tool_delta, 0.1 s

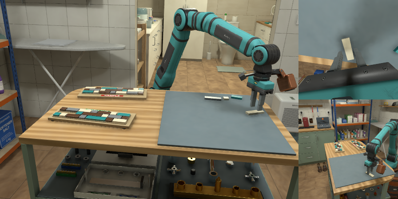R 473 448 1081, -1 100 0, -30 -1 95, 36. Camera 492, 1 37 93, 100 -2 0

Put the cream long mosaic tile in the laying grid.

R501500503
